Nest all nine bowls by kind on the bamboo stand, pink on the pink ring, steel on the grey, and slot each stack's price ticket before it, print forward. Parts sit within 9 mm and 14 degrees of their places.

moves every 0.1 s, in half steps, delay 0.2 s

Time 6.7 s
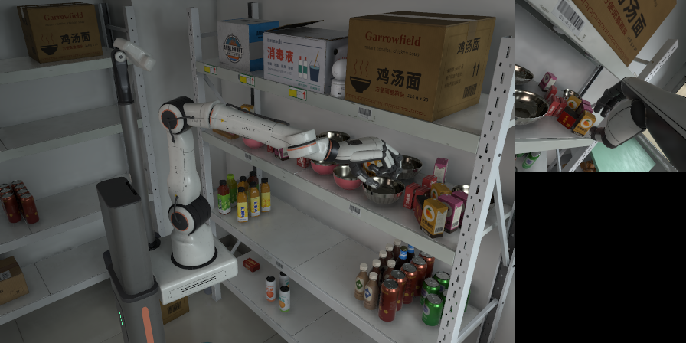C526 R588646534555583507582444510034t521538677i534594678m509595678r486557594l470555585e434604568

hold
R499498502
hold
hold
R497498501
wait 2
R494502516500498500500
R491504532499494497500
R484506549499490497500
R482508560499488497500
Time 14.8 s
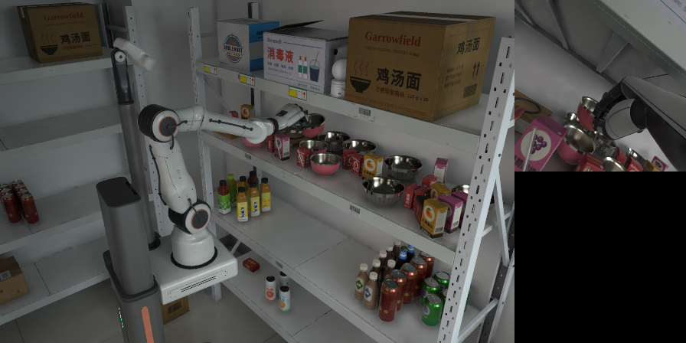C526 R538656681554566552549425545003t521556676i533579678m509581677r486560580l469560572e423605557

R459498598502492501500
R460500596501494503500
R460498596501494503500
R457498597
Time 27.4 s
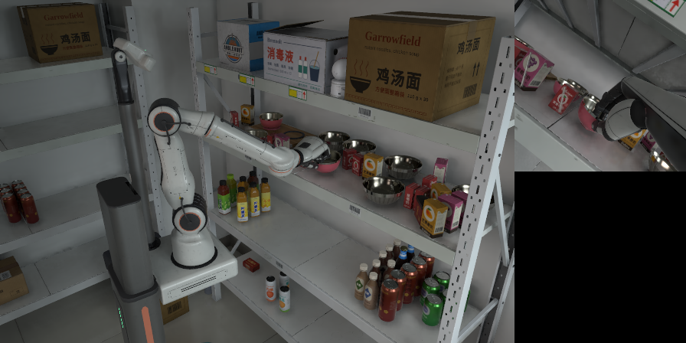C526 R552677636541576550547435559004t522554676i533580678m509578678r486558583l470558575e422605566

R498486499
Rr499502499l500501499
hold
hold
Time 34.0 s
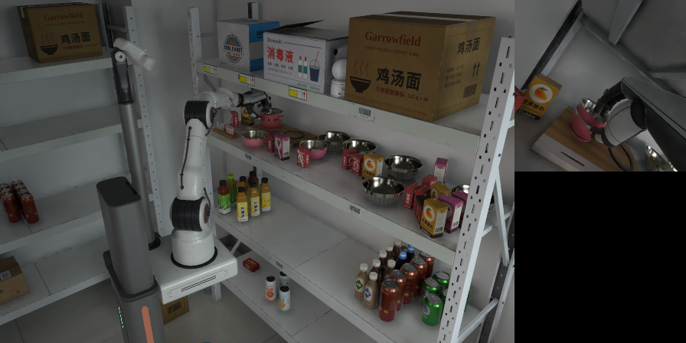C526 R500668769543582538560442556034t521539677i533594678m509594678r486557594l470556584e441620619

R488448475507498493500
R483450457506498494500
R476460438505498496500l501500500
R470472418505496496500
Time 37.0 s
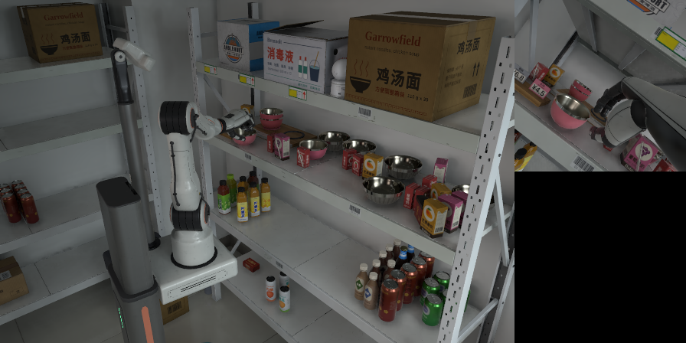C526 R478673712542576550548434559034t521539677i533594678m509594678r486557594l470555584e433604562

R458500530500498500500
R462500532
R467500531
R477500523500500500500
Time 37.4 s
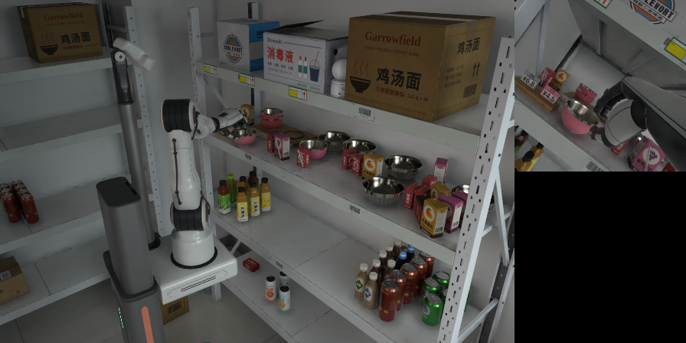C526 R470673718542575550547434559034t521539677i533594678m509594678r486557594l470555584e434604568

R484498516
R493498507
hold
hold
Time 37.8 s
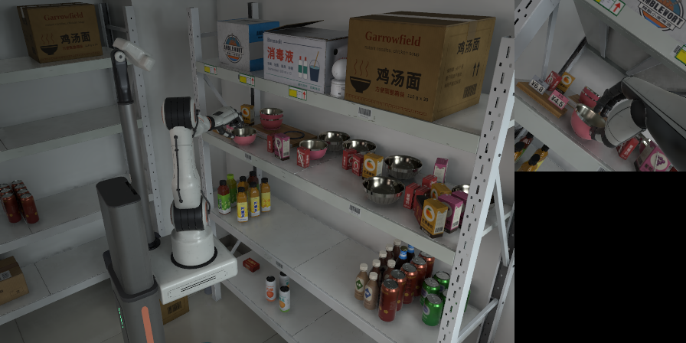C526 R466673723542576550547434559034t521539677i533594678m509594678r486557594l470555584e434604573

hold
hold
R499512497t500506500i500496500m500495500
R498526499
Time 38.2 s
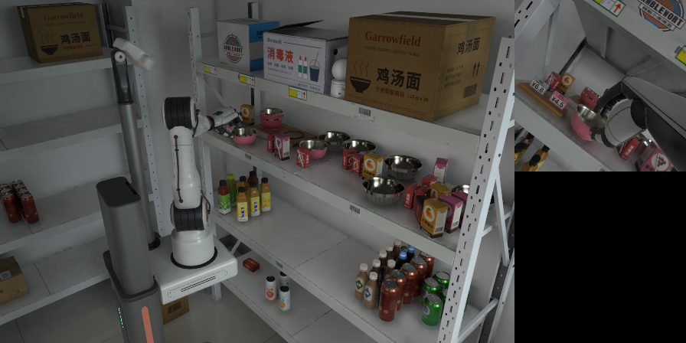C526 R466673723542575550547434559034t521539677i533594678m509594678r486557594l470555584e434604573

R500530500t500506500i500496500m500495500
R501524498t500505500i500496500m500495500
R502516497t500505500i500496500m500495500
R501508496t500505500i500496500m500495500
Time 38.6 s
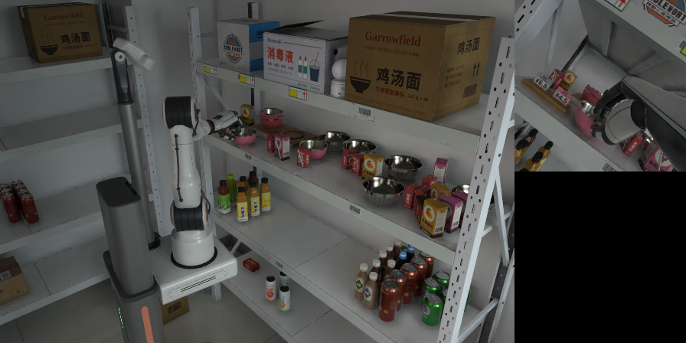C526 R466679723542575550547434559021t521546677i533589678m509588678r486557594l470555584e433604575

Rt500505500i500496500m500495500
R501500498t500505500i500496500m500495500
Rt500505500i500495500m500495500
Rt500506500i500495500m500494500
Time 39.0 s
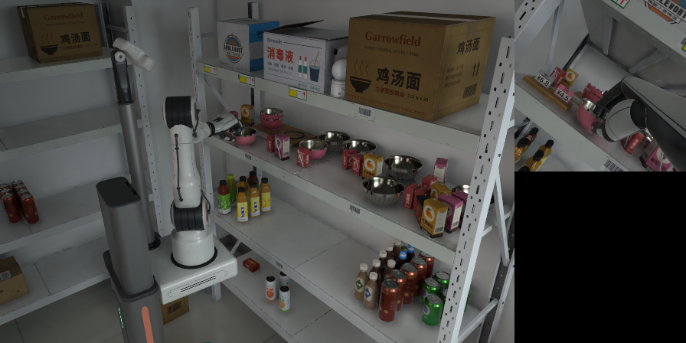C526 R466680723542575550547434559009t521552677i534584678m509582678r486557594l470555584e433604576

Rt500502499i500499500m499499499
Rt500506497i499499499m499498498r500500498l500500499
Rt501511496i499497498m499496497r500500496l500500496
Rt501512496i499495498m500494497r500500496l501501496
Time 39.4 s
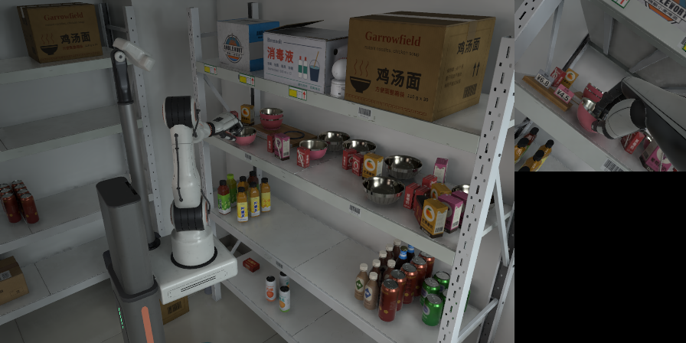C526 R466680723542576550547435559006t521553677i534582678m509580678r486557594l470555584e433604576

Rr500500496l501501496
Rr500500496l501501496
Rr500500496
R499496497r500501496l500501497
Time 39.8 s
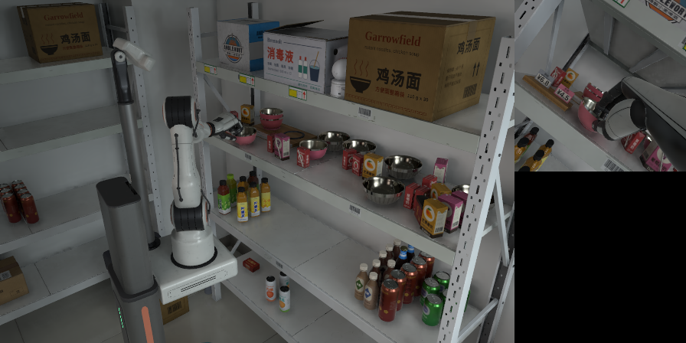C526 R466681723542576550547435559004t521555676i533581678m509580678r486557588l470556579e433604576

R499488497r500501496l500501497
R499480497
R499474497r499501496l500501497
R501472496
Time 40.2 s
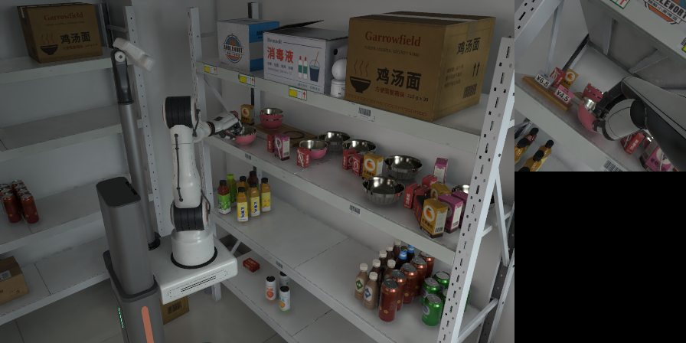C526 R466679723542576550547435559004t521555676i533581678m509580678r486558583l470558575e433604575

R502476497
R501486498r500502498l500501499
R501494498
hold
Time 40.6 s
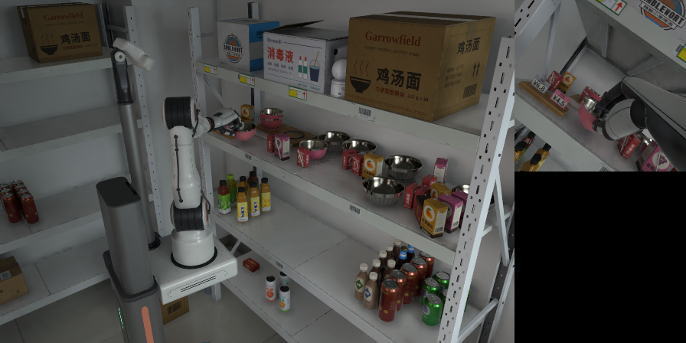C526 R466674723542576550547435559004t521555676i533581678m509580677r486559580l469559573e434604573

Rr499502499
hold
R501496498
R503480502501500498500
R508464510504500498500
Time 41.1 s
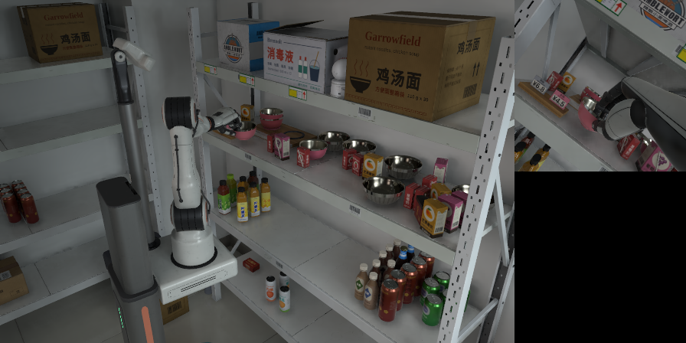C526 R466674723542576550547435559004t521555676i533581678m509580677r485561579l469559572e433604573

R517450521504502498500
R528444533505504496500
R539442550506506494500
R546444564507508493500
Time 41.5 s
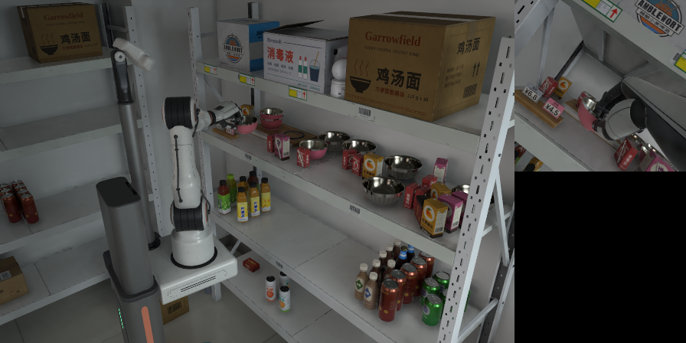C526 R469665728544574551547432557004t521555676i533581677m509580677r485561579l469559572e434604575

R553450571508508491500
R556458575507508493500
R559464580506508494500
R558472582505506496500
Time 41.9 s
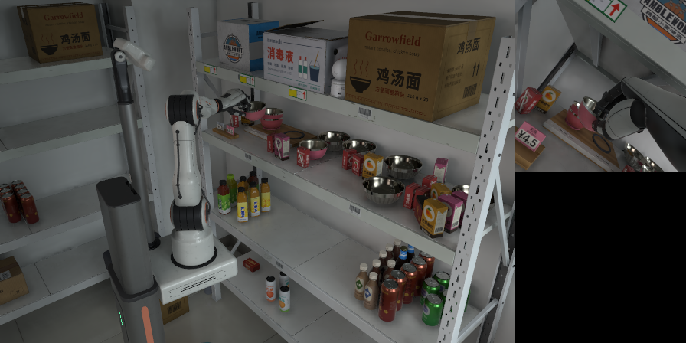C526 R481654743550570551547429552004t521555676i533581677m509580677r485561579l469559572e434606589

R558482579504506498500
R553492571502506501500
R545510559497504505500
R534526547496502507500
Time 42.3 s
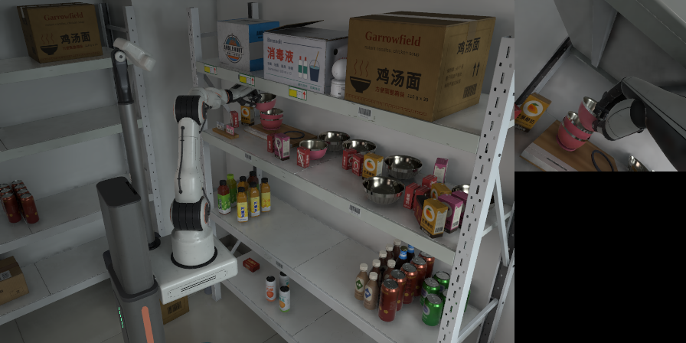C526 R493651761553570547550429550004t521555676i533581677m509580677r485561579l469559572e437613607

R523538530494502508500
R512542515494500508500
R505532503496500507500
R501520498497500505500
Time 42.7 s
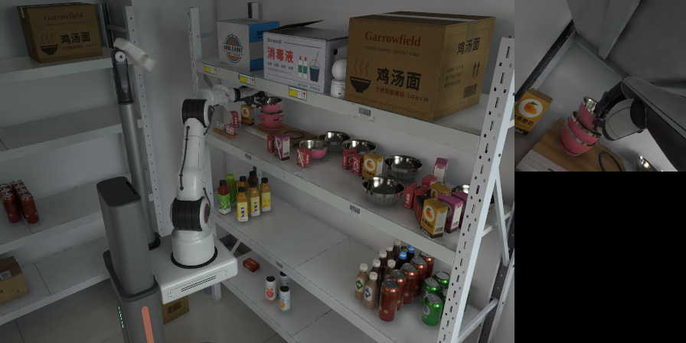C526 R499659768548577542555436553004t521555676i533581677m509580677r485561579l469559572e440619617

R499508497
hold
hold
hold
